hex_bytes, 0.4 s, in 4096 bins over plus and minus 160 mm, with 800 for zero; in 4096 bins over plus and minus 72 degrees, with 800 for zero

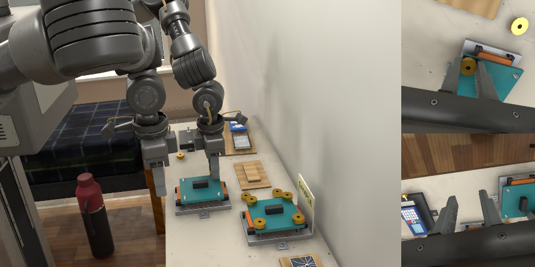R -120 440 668, 0 100 1, -18 0 98, 34. L -7 535 856, 0 100 0, 14 0 -99, 23. Camera 592, -4 44 90, 100 8 0

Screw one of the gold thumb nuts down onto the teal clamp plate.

8007FF800800800800AFF7FD7FD8028017FF802B31
